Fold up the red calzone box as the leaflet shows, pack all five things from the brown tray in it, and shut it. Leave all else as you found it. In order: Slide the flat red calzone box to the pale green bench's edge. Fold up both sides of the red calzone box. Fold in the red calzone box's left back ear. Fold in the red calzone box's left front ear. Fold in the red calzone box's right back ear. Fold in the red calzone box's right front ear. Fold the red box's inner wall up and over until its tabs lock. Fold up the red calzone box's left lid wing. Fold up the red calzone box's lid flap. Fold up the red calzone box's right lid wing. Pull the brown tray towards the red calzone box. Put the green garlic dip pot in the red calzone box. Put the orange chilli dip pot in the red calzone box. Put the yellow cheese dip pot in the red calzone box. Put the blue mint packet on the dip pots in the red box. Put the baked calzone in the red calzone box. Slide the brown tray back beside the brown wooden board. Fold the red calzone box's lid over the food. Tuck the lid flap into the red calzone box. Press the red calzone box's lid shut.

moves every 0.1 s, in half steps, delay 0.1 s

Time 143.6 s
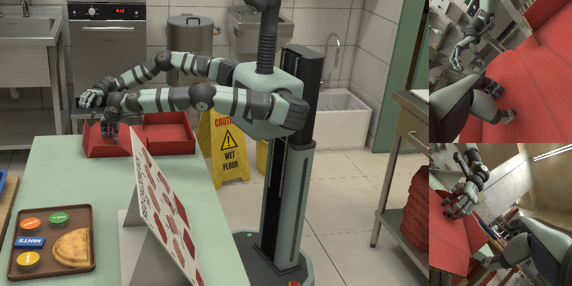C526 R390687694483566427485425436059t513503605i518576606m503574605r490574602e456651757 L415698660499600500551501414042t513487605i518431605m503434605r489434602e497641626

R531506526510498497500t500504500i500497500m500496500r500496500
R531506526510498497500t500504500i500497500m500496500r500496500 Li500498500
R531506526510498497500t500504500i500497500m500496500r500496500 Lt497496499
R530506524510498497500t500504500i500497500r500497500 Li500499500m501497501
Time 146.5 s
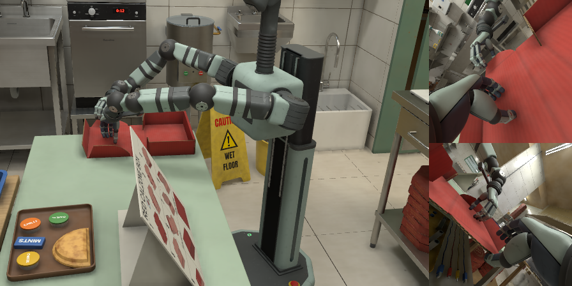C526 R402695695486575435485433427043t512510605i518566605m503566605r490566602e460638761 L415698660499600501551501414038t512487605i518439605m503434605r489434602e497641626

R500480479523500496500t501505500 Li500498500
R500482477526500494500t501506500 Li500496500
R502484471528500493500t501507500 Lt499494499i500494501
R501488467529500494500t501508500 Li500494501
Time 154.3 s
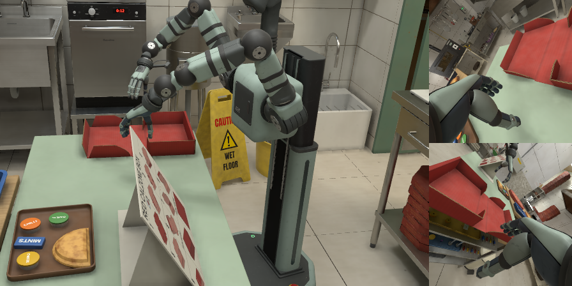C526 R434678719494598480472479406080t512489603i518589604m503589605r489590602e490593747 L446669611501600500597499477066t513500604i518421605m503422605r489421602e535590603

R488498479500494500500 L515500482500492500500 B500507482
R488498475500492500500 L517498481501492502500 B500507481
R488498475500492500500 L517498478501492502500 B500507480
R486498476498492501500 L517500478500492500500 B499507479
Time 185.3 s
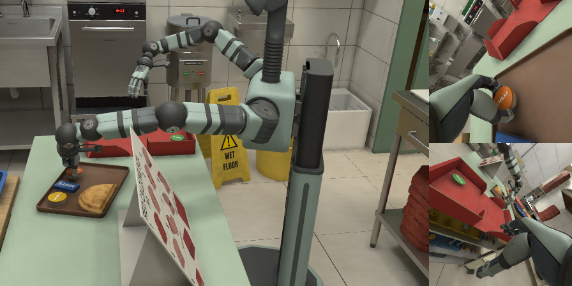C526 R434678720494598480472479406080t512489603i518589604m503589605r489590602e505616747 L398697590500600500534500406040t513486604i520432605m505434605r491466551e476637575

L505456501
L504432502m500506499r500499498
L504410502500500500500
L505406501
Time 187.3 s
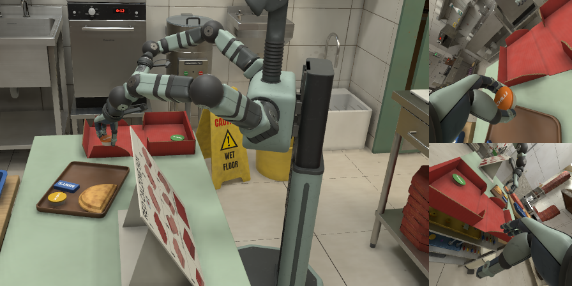C526 R434678720494598480472479406080t512489603i518589604m503589605r489590602e504617747 L424675610500600500573500431040t512486604i520433605m505434605r491464547e502611559

L566498549500466500500
L567500551499464498500e508474521
L566500549499466498500
L566498549500466500500
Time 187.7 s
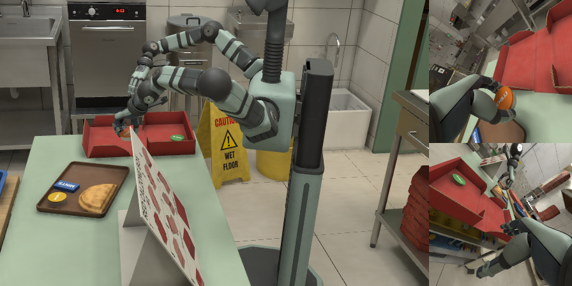C526 R434678720494598480472479406080t512489603i518589604m503589605r489590602e504617747 L438675621500600500588500452040t512486604i520433605m505434605r491464547e506606560

L568498548500464500500
L568498548500464500500
L565498548500464500500
L565498548500464500500
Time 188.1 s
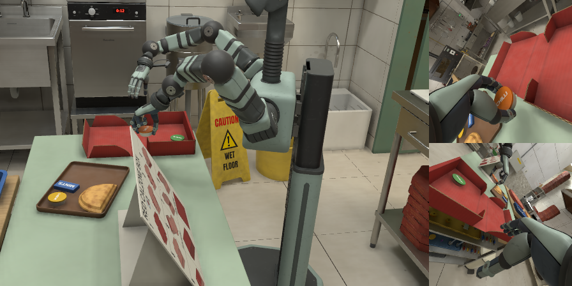C526 R434678720494598480472479406080t512489603i518589604m503589605r489590602e504617747 L452675631500600500597500476040t512486604i520433605m505434605r491464547e508596572

L565498548500464500500e505462592
L565498548500464500500e494478585
L563510544501466502500e483492586
L559528542501468502500e488496598
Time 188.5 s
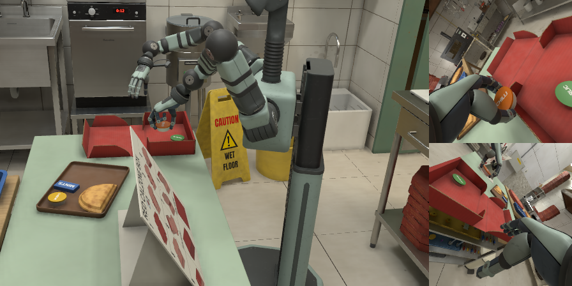C526 R434678720494598480472479406080t512489603i518589604m503589605r489590602e504617747 L465674642500600499600500501040t512486604i520433605m505434605r491464547e509588591

L541554530502478499500e478508594
L520580514502490499500e460526582
L505582501e454536564
L502566496e463534547
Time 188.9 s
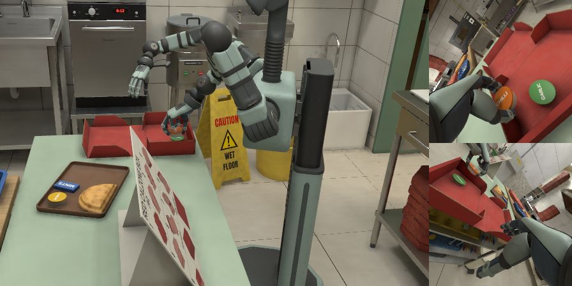C526 R434678720494598480472479406080t512489603i518589604m503589605r489590602e504617747 L474688649500600500598500518040t512486604i520433605m505434605r491464547e502591614

L502544496e474526531
L503530498t500489499i500506500m500505499r500499499e481520523
L502516499t500495500i500503500m500502500e488512514
L501504497500498500500t500501500i499500500m500499500r500501500e493506504
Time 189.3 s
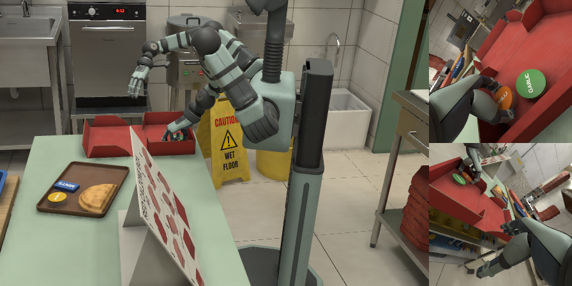C526 R434678720494598480472479406080t512489603i518589604m503589605r489590602e504617747 L474697649500600500598500518040t512486604i520433605m505434605r491464547e499595619

L501498497i500499500r500501501
Li500499500m500499500
Lt500501500i500499500m500499500
Lt500502500i500498500m500498500
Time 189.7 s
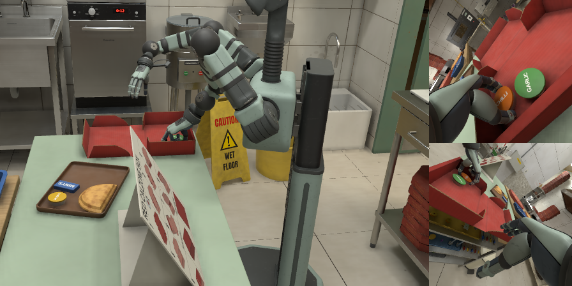C526 R434678720494598480472479406080t512489603i518589604m503589605r489590602e504617747 L474698649500600500598500519043t512488604i520432605m505433605r491465547e498595619

Lt500506500i500494500m500495500r500500501
Lt500507500i500494500m500494500r500501504
Lr500501505
Li500499500r500501505
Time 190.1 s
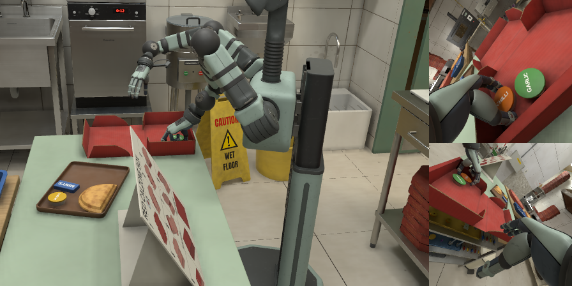C526 R434678720494598480472479406080t512489603i518589604m503589605r489590602e504617747 L474697649500600500598500519052t512493605i520427605m505428605r491465549e498595619

Lr500501504
hold
Lr500500502
hold
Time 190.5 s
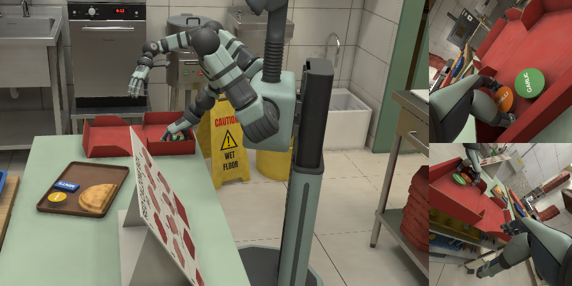C526 R434678720494598480472479406080t512489603i518589604m503589605r489590602e504617747 L474697649500600500598500519057t512496604i520426605m505426605r491466555e498595619

hold
hold
hold
L500500496
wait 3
L502478499
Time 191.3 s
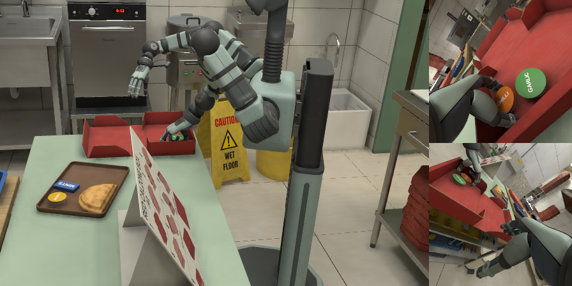C526 R434678720494598480472479406080t512489603i518589604m503589605r489590602e504617747 L474698649500600500598500519057t512496604i520426605m505426605r491466555e498595619

L503456498
L502426496
L499408491
L481416472500494500500
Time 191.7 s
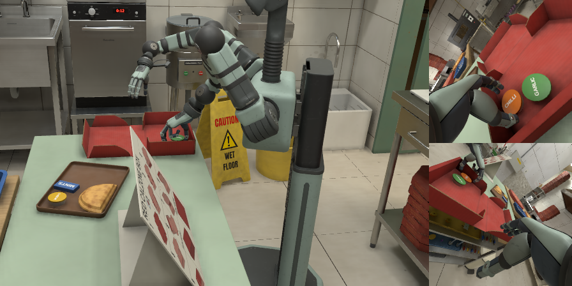C526 R434678720494598480472479406080t512489603i518589604m503589605r489590602e504617747 L474689649500600500598500519057t512496604i520426605m505426605r491466555e503591612

L461442449500490500500i500499500m500499500
L443470431500486500500e490512427
L435490420500484500500t500501500
L432500415500482500500
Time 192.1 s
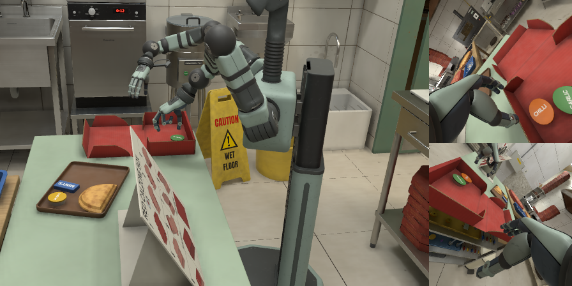C526 R434678720494598480472479406080t512489603i518589604m503589605r489590602e504617747 L466675639500600500597500525058t512496604i520425605m505426605r491466555e508588596

L433498417501482502500m500499500
L434498418501482502500
L433498417500482500500t501501500i500499500m500499500
L434500418498484501500
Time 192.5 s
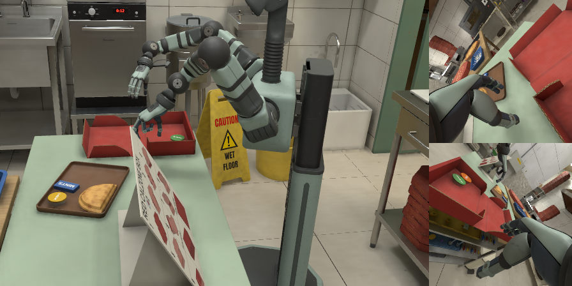C526 R434678720494598480472479406080t512489603i518589604m503589605r489590602e504617747 L449676619500600501592499539059t512496604i520425605m505425605r491466555e504594581

L431498418499484503500t500501500m500499500
L434498418501482502500t500501500i500499500e482530469
L434498418500482500500t500501500m500499500e479530475
L433500417500482500500t500501500
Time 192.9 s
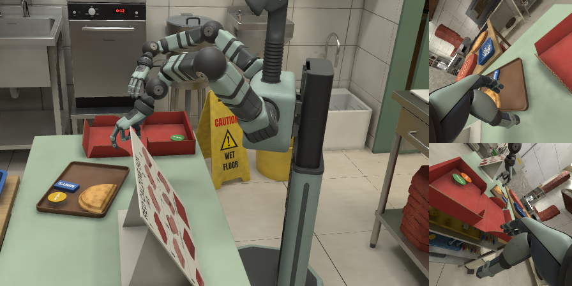C526 R434678720494598480472479406080t512489603i518589604m503589605r489590602e504617747 L434676601500600500586500550061t513497605i520424605m505424605r491466555e501600574

L431498418501484502500t500501500i500499500m500499500
L432498419501484502500t500501500
L432498419498482501500t500501500i500499500m500499500
L432498419498482501500
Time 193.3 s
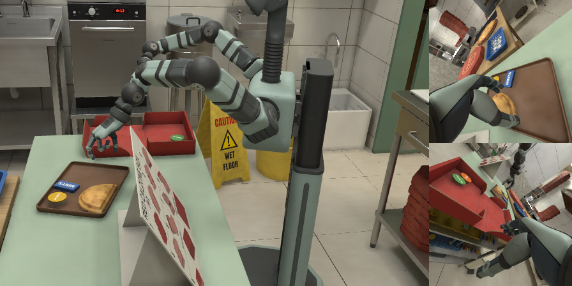C526 R434678720494598480472479406080t512489603i518589604m503589605r489590602e504617747 L421676585501600501580499559063t513498605i520423605m505423605r491466555e497604572

L432498419501482502500t500501500i500499500m500499500
L431498418501484502500
L433498421499484503500t500501500i500499500m500499500
L445498435499486503500
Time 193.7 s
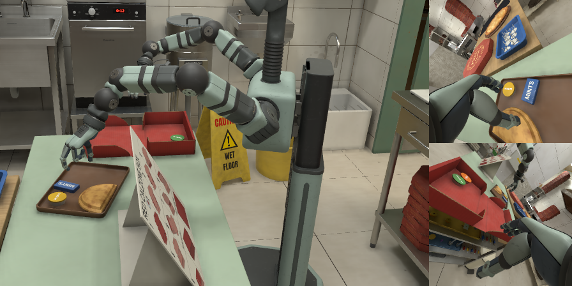C526 R434678720494598480472479406080t512489603i518589604m503589605r489590602e505617747 L404676565501600501571499570064t513499605i520422605m505422605r491466555e487612578

L456498449498488501500
L472496463498492501500
L480498474499494503500
L492498486
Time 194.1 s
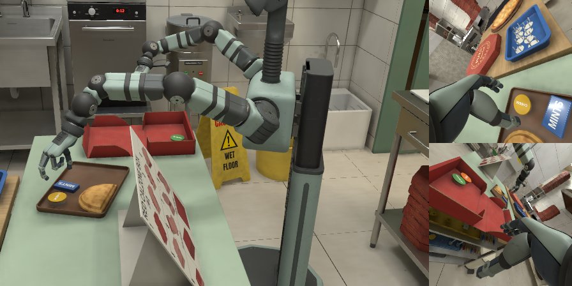C526 R434678720494598480472479406080t512489603i518589604m503589605r489590602e505617747 L396676556501600500566500575065t513500605i520422605m505422605r491466555e480619584

hold
L503498501500500500500
hold
hold
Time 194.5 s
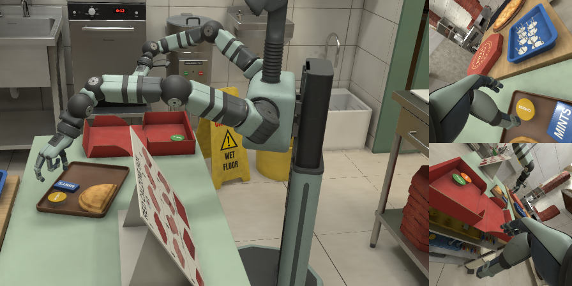C526 R434678720494598480472479406080t512489603i518589604m503589605r489590602e505617747 L394676554500600500565500576065t513500605i520422605m505422605r491466555e478622585

hold
hold
L507498500
L508498502
hold
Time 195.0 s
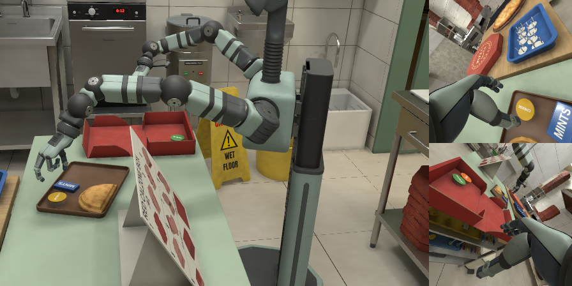C526 R434678720494598480472479406080t512489603i518589604m503589605r489590602e505617747 L394676554500600500565500576065t513500605i520422605m505422605r491466555e479621585

hold
hold
L505538501
L508574502t500498500i500501500m500501500
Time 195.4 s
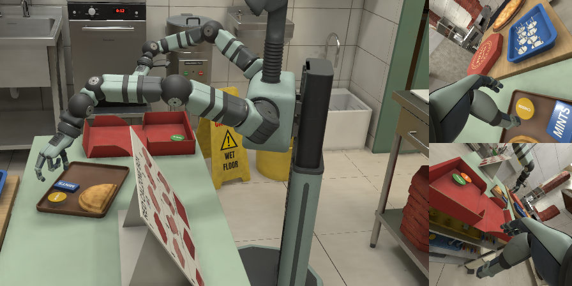C526 R434678720494598480472479406080t512489603i518589604m503589605r489590602e505617747 L395676554500600500565500576065t513500605i520422605m505422605r491466555e479621585

L507578500t500496500m500502500
L504560500t500492500i500504500m500504500r500500498
L504542500t500498500i500502500m500503500r501500500
L503528501t500498500m500501500
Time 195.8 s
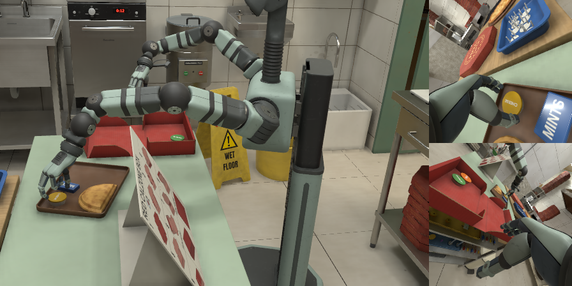C526 R434678720494598480472479406080t512489603i518589604m503589605r489590602e505617747 L396693554500600500565500576057t513494605i520424605m505425605r492466554e478625580

L503518501t500494500i500503500m500504500r501500500
L503512501t500497500m500503500r500500501
L503510501t500497500i500505500m500505500
L503508501i500501500m500501500
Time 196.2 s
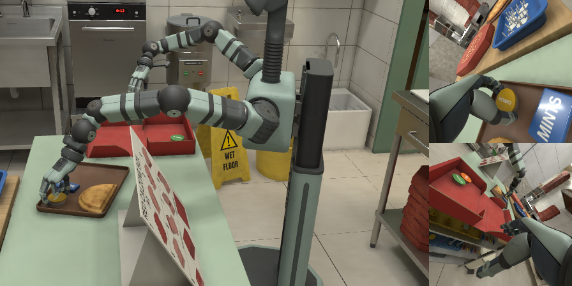C526 R434678720494598480472479406080t512489603i518589604m503589605r489590602e505617747 L396696554500600500565500576051t513491605i520427605m505428605r492466555e478627580

L504504500t500494500i500503500m500503500r499500499
Lt501489499i500505500m500505499r500500497
L503498501t501486498i499506500m500507499
Li499506499
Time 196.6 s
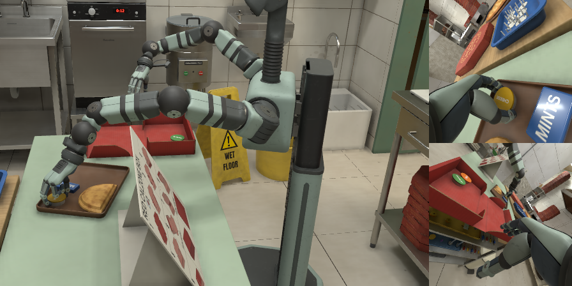C526 R434678720494598480472479406080t512489603i518589604m503589605r489590602e505617747 L396697554500600500565500576044t513487604i520430605m505431605r492466554e478627579

Lt500489498i499507499m500508499r500500498
L503500501i500508499r500500498
Lt500489499i500507500m500508499r500500498
Li500506500r500500498
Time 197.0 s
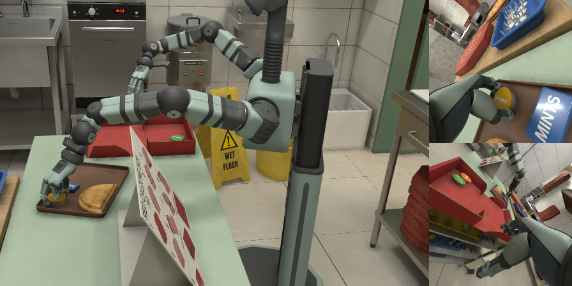C526 R434678720494598480472479406080t512489603i518589604m503589605r489590602e505617747 L395697554500600500565500576041t513485604i520432605m505432605r492466551e478628580

L504494500
L504486500t500488498r500500498
L504468500
L503444501
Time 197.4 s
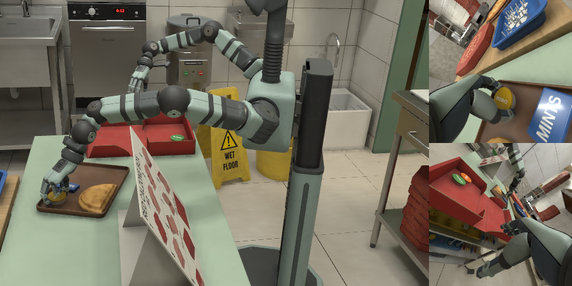C526 R434678720494598480472479406080t512489603i518589604m503589605r489590602e505617747 L396696554500600500565500576041t513486604i520433605m505433605r492466549e478627580

L504420502r500499498
L505402501
L505418501
L505460501
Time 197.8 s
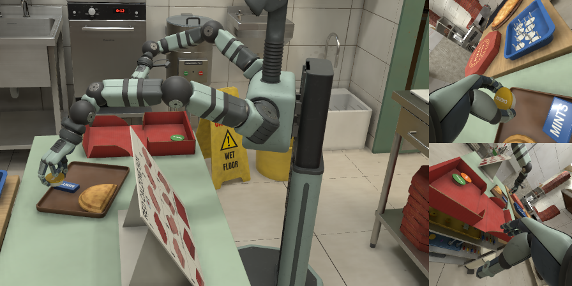C526 R434678720494598480472479406080t512489603i518589604m503589605r489590602e505617747 L396677554500600500565500576040t512486604i520433605m505432605r492465547e480620583

L503490501t501488498r499499500
L502500499
hold
hold
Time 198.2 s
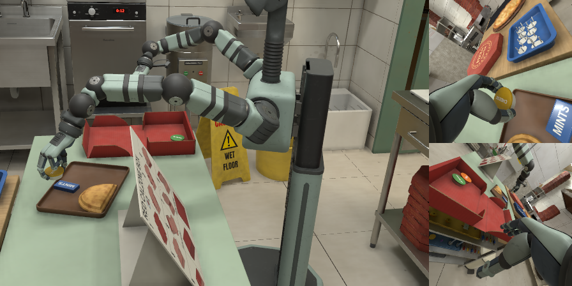C526 R434678720494598480472479406080t512489603i518589604m503589605r489590602e505617747 L395676554500600500565500576040t513485604i520433605m505432605r491464547e480620584

L527500530500514500500e523480468
L547498561500528500500e549456441
L558492575498536501500e555454444
L561494580500536500500e549466457
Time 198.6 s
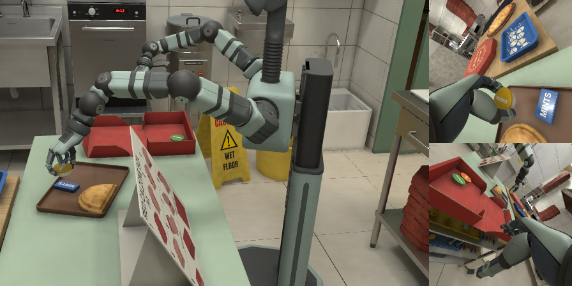C526 R434678720494598480472479406080t512489603i518589604m503589605r489590602e505617747 L401676562500600500574500567040t513485604i520433605m505432605r491464547e485615577

L557498582500536500500
L555498582500536500500
L555500579500536500500
L557498578502536499500
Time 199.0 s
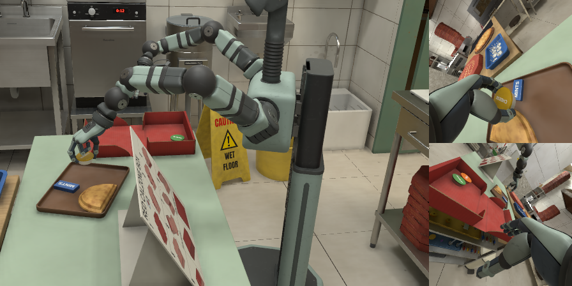C526 R434678720494598480472479406080t512489603i518589604m503589605r489590602e505617747 L413675580499600499589501545040t513485604i520433605m505432605r491464547e496608569

L559498577501536497500
L557498578499536498500e513500483
L555498579500536500500
L554498577502536499500
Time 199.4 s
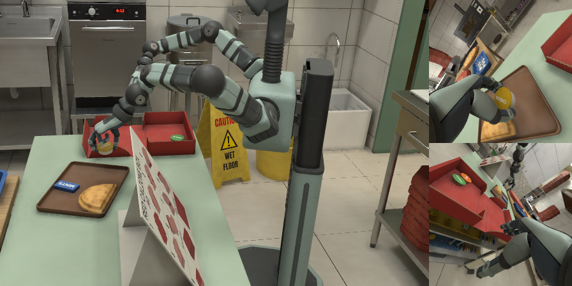C526 R434678720494598480472479406080t512489603i518589604m503589605r489590602e504617747 L425675597500600499598501520040t513485604i520433605m505432605r491464547e501606565

L557498578502536499500
L557498578500536500500
L555498579500536500500
L555498579499536498500
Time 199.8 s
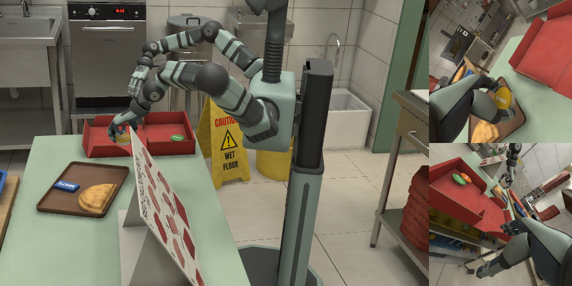C526 R434678720494598480472479406080t512489603i518589604m503589605r489590602e504617747 L437675616499600500599501490040t513485604i520433605m505432605r491464547e504604564

L554498577499536498500
L555498579500536500500
L556500576502536499500e490496518
L556500576502536499500e487496521
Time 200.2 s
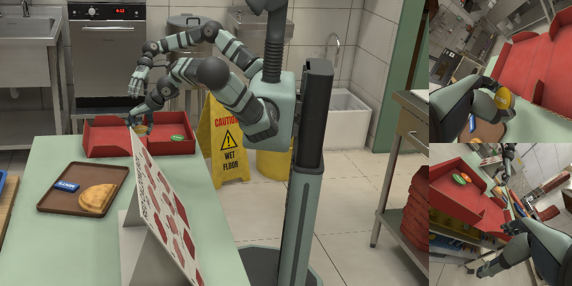C526 R434678720494598480472479406080t512489603i518589604m503589605r489590602e504617747 L447675631499600500594501467040t513485604i520433605m505432605r491464547e504601567

L552512574500534500500e481496527
L549528568500532500500
L533560545499522498500
L514586520502510499500e454524529
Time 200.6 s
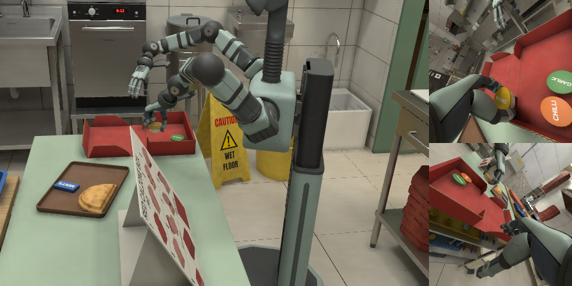C526 R434678720494598480472479406080t512489603i518589604m503589605r489590602e504617747 L458679646499600500584500445040t513485604i520433605m505432605r491464547e501601573

L505584504
L503562498
L503540498
L502526499t501491499i499504500m500506499
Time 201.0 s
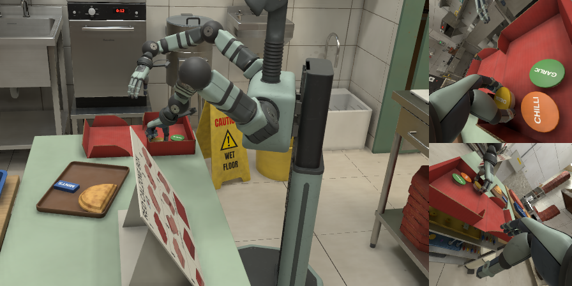C526 R434678720494598480472479406080t512489603i518589604m503589605r489590602e504617747 L459695647500600500583500444040t513485604i520433605m505432605r491464547e493605578

L502514499t500497500i500501500m500502500
Lt500501500i500499500m500499500
L502498499
Lt500501500i500499500m500499500
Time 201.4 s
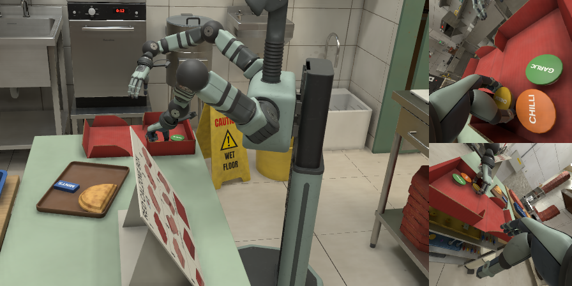C526 R434678720494598480472479406080t512489603i518589604m503589605r489590602e504617747 L459698647500600500583500444042t513487604i520432605m505432605r491464547e490607579

Li500499500m500499500
Lt500502500i500497500m500497500
Lt500508500i500494500m500494500r500501502
Li500494500r500501504
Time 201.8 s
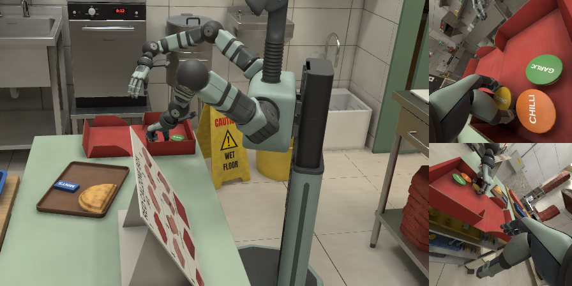C526 R434678720494598480472479406080t512489603i518589604m503589605r489590602e504617747 L459698647500600500583500444046t513488604i520430605m505429605r491464547e490607579

Li500497500m500497500r501502505
Lr501501505
Lr500501504
Lr500500503
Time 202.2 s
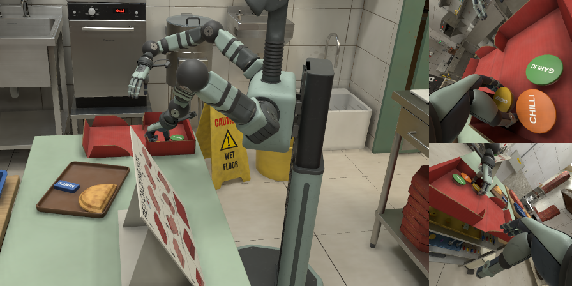C526 R434678720494598480472479406080t512489603i518589604m503589605r489590602e504617747 L459697647500600500583500444057t513495604i520426605m505425605r492466553e491607579

hold
hold
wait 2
L501498497
L499498498
